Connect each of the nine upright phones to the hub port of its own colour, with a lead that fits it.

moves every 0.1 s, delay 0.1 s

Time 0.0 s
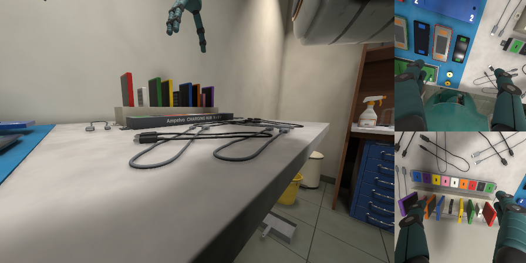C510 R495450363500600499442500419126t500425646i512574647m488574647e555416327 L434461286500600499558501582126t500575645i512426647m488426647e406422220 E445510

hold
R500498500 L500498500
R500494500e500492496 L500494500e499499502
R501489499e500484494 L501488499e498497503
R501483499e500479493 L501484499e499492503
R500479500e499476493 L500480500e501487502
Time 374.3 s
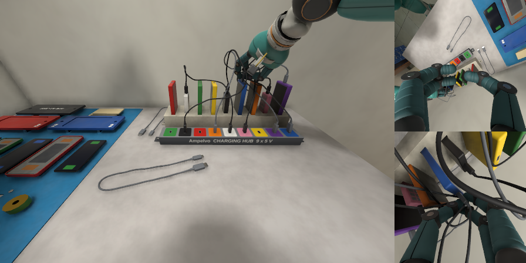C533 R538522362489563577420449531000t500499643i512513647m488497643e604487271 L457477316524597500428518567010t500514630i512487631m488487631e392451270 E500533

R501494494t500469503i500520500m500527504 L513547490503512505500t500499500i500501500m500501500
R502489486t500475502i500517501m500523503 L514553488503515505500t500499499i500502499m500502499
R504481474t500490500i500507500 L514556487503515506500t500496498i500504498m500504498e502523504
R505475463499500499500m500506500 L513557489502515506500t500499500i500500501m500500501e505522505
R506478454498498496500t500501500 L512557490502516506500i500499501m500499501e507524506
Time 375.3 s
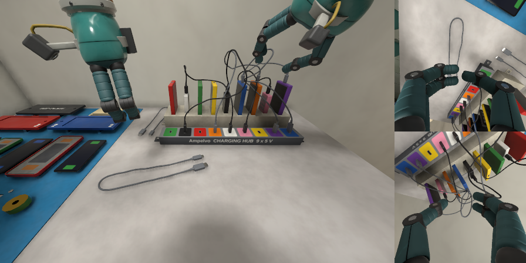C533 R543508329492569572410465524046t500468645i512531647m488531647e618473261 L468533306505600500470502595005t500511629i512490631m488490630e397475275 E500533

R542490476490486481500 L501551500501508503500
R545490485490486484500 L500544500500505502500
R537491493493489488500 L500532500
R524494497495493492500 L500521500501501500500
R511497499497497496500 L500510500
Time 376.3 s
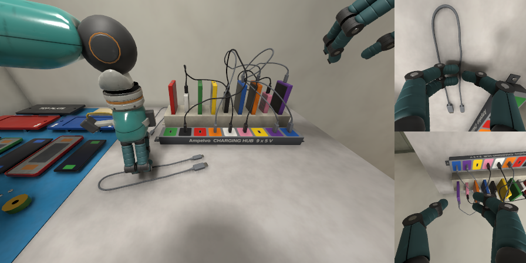C533 R567503317501582557400500501046t500468645i512531647m488531647e630457243 L469561305500600500483500599005t500511630i512490631m488490630e401489275 E500533

hold
L501501500
L503502500
L505503500
L505503501
L504503501
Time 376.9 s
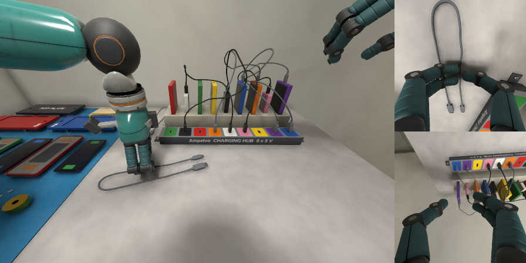C533 R567504317501582557400500501046t500468645i512531647m488531647e630457243 L470561305500600500483500599005t500511630i512490631m488490630e402490275 E500533

L502504500
L501505500
L500506500
L500506500
L500505500
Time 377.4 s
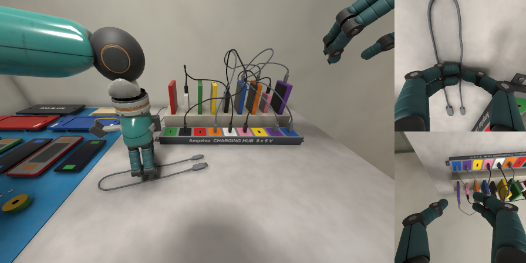C533 R567503317501582557400500501046t500468645i512531647m488531647e630457243 L471564305500600500483500599005t500511630i512490631m488490630e404491275 E500533

L500505500
L500505500
L500505500
L500500500
hold
hold
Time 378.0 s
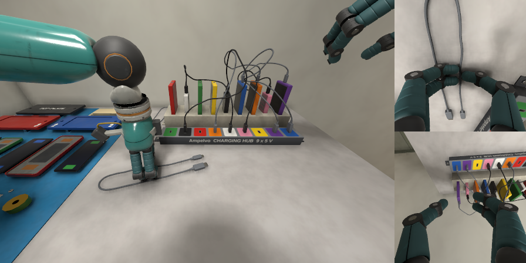C533 R567504317501582557400500501046t500468645i512531647m488531647e630457243 L471566305500600500483500599005t500511629i512490630m488490630e404492275 E500533

hold
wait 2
Lt500498500i500501500m500501500
Lt500495500i500505500m500505500
L500501500
L500502500t500496500i500505500m500505500
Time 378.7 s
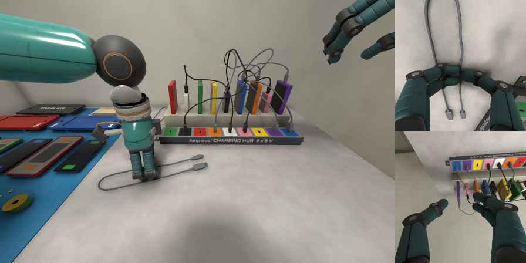C533 R567503317501582557400500501046t500468645i512531647m488531647e630457243 L471566305500600500483500599000t500508629i512492630m488492630e404492275 E500533

Lt500499499i500501499m500501499
L500503500t500496497i500503498m500504498
Lt500493495i500506497m500506497
hold
hold
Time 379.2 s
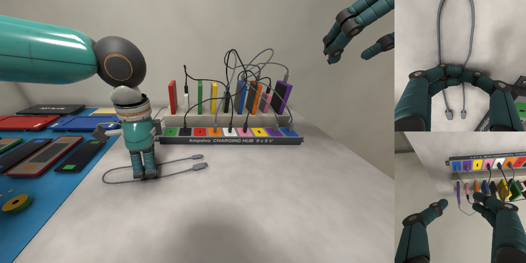C533 R567504317501582557400500501046t500468645i512531647m488531647e630457243 L471566305500600500483500599000t500506628i512495629m488495630e404493275 E500533

L499501500
Rt500501500i500498500m500498500
Rt500505500i500495500m500495500 L500496500t500493496
L500488500
Rt500505500i500495500m500495500 L501473500m500505497
Rt500502500i500499500m500498500 L501460501500501498500
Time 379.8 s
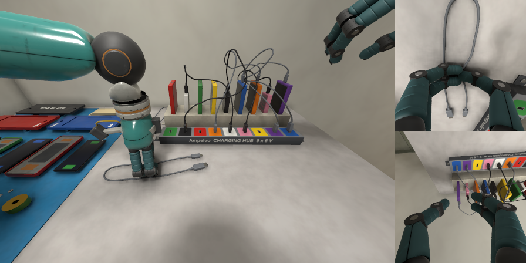C533 R567504317501582557400500501039t500471645i512528647m488527647e630457243 L471564305500600500483500599000t500506629i512495630m488495630e404491275 E500533

Rt500511497i500492498m500491498 L502448502500502496500i500506497
Rt500502500i500499500m500499500 L503439503500502495500
Rt500509497i500492498m500493498 L505434504500503493500
Rt500496501i500501501m500503501 L507434504500504491500
L510435505500505489500
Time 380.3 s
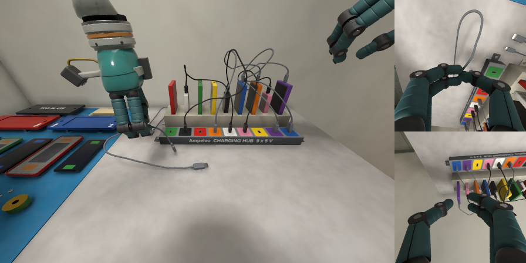C533 R567503317501582557400500501026t500479644i512522646m488521646e630457243 L473536307508600501486500599000t500506629i512495630m488496630e400478276 E500533

Rt500495502 L512436507500505489500
L517438507500504489500e505475504
Ri500501500 L523440506501504489500e511476506
L531445505501505489500e518480509
L539452505501505489500
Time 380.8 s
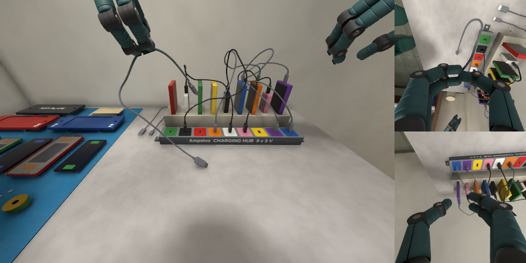C533 R567504317501582557400500501031t500475645i512523647m488524647e630457243 L481502310527596500494502600000t500506629i512495630m488496630e401465277 E500533

L547461504501504490500
L554467503502504490500
L559474502502504489500m500505497
L561481503503504489500
L562486506503504489500e541497509
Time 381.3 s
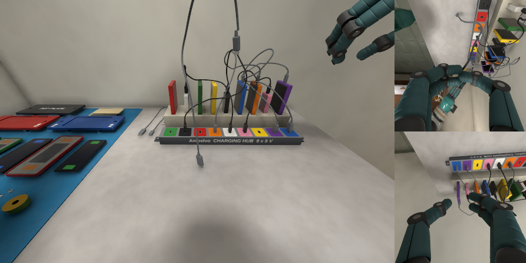C533 R567504317501582557400500501031t500475645i512524646m488524647e630457243 L507481312545589499503500600000t500506629i512495630m488496630e418459284 E500533

L563489508503503489500e543498507
L558494510502503489500e542501504
L551497511502503491500e538503502
L538496510502502493500e530501500
L525496509502501495500
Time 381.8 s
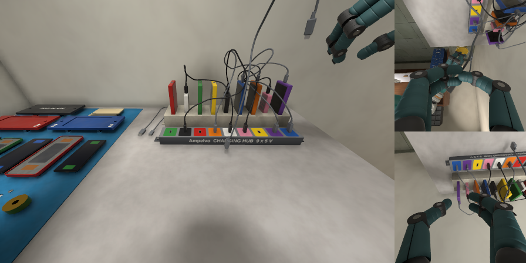C533 R567503317501582558400500501031t500475645i512524646m488524647e630457243 L539475316561580499509495599000t500506629i512495630m488496630e441458287 E500533

L513489509
L504488508
R495505499502501500500 L500485508
R487510498506502499500 L500482508
R476520495511505498500 L500482509
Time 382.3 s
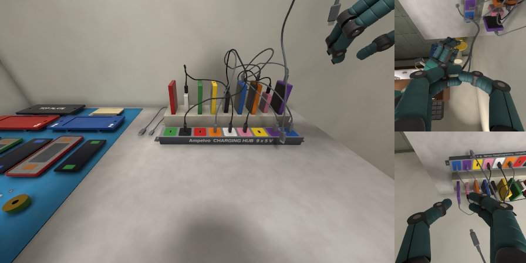C533 R566504317501581558400500502031t500475645i512524646m488524647e630457243 L547470320564577499510492599000t500506629i512495630m488496630e450455287 E500533

R464529494517507498500 L499482509
R457534493520508498500 L499483509
R455533493521508498500 L500483509
R463526493519506499500 L500486507
R474518495514504500500 L500491504
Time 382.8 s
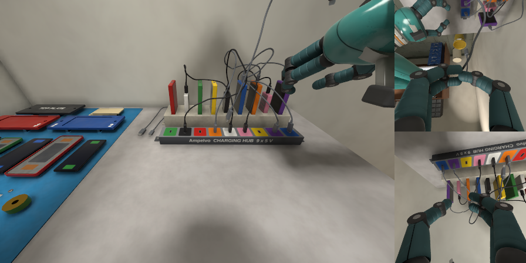C533 R546520313513558580401501515031t500475645i512524646m488524647e612485265 L547460325564577499510493599000t500506629i512495630m488496630e456447284 E500533

R486510498507503500500 L500495501
hold
R500500500501500500500 L500500501
R501500500
hold
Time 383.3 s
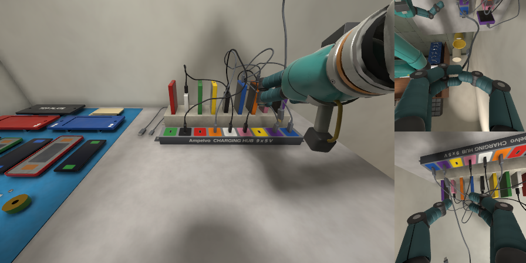C533 R541523312516550585402500518031t500475645i512524646m488524647e607490268 L547458326564577499510492599000t500506629i512495630m488496630e457446284 E500533

hold
hold
hold
hold
hold
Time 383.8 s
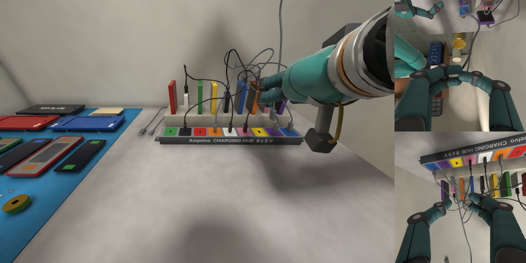C533 R541523312516550585402500518031t500475645i512524646m488524647e607490267 L547458326564577500510492599000t500506629i512495630m488496630e457446284 E500533

hold
hold
hold
hold
hold
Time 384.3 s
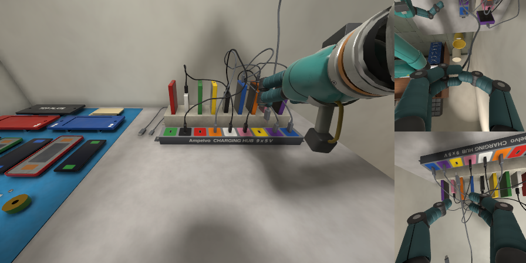C533 R541523312516550585402500518031t500475645i512524646m488524647e607490267 L547458326564577500510492599000t500506629i512495630m488496630e457446284 E500533

hold
hold
hold
hold
hold
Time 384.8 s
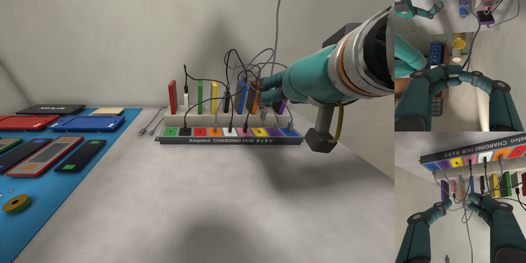C533 R541523312516550585402500518031t500475645i512524646m488524647e607490267 L547458326564577500510492599000t500506629i512495630m488496630e457446284 E500533

hold
hold
hold
hold
hold
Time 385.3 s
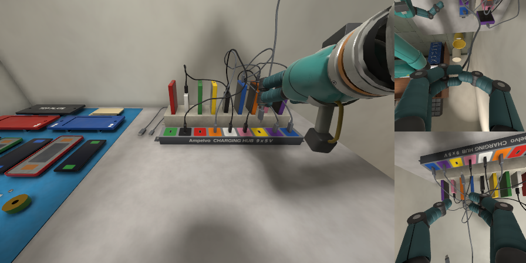C533 R541523312516550585402500518031t500475645i512524646m488524647e607490267 L547458326564577500510492599000t500506629i512495630m488496630e457446284 E500533

hold
hold
hold
hold
hold
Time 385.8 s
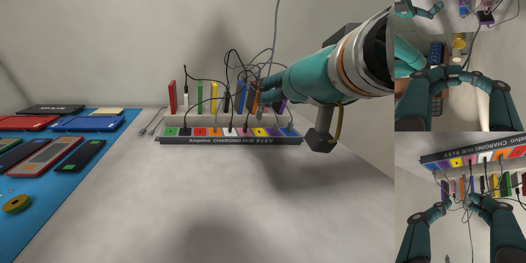C533 R541523312516550585402500518031t500475645i512524646m488524647e607490267 L547458326564577500510492599000t500506629i512495630m488496630e457446284 E500533

hold
hold
hold
hold
hold
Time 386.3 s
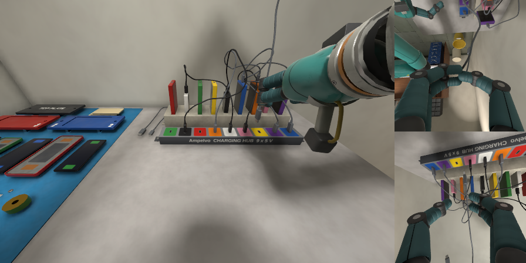C533 R541523312516550585402500518031t500475645i512524646m488524647e607490267 L547458326564577500510492599000t500506629i512495630m488496630e457446284 E500533

R500504502500498499500
R500508504499496499500
R500514508499494499500
R500519512500492499500
R500523517500489498500e512495491
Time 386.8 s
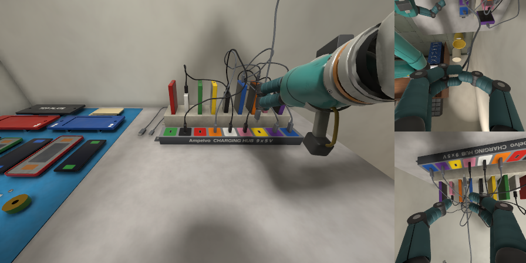C533 R541527314512550586401501513031t500475645i512524646m488524647e609490266 L547458326564577500510492599000t500506629i512495630m488496630e457446284 E500533

R499523521500487498500
R499518523500488498500
R499515521499490498500
R499508517500492498500
R499504511500495499500
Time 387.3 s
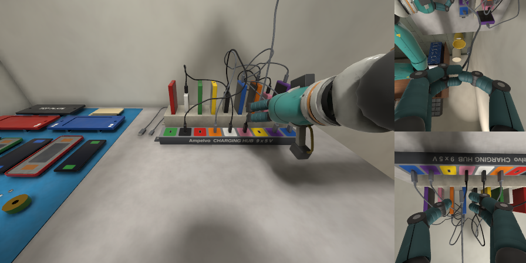C533 R540538325497550586400505493031t500475645i512524646m488524647e614488262 L547458326564577500510492599000t500506629i512495630m488496630e457446284 E500533

R499501505
hold
R500500500
hold
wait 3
R499501501t500505500i500495500m500495500
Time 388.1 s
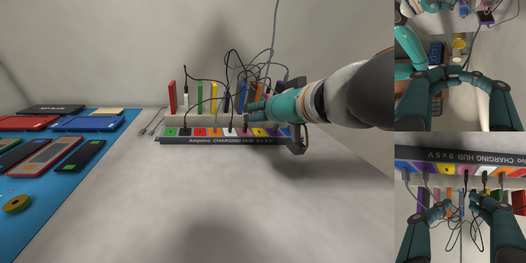C533 R540539328493550586401506489031t500475645i512524646m488524647e614487262 L547458326564577500510492599000t500506629i512495630m488496630e457446284 E500533

R497501503
Rt500505500i500495500m500495500
Rt500505500i500495500m500495500
R500500500t500505500i500495500m500495500
Rt500505500i500495500m500495500
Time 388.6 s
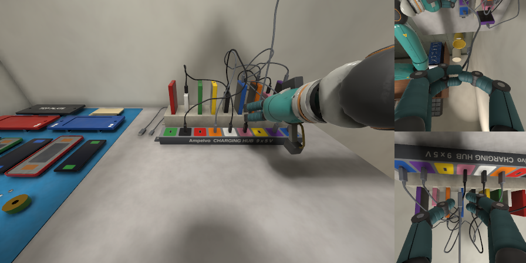C533 R539539329493551586401506489018t500482645i512517647m488518647e613488263 L547458326564577500510492599000t500506629i512495630m488496630e457446284 E500533

Rt500505500i500495500m500495500
Rt500505500i500495500m500495500
Rt500505500i500495500m500495500
Rt500505500i500495500m500495500
Rt500506497i500495498m500495498
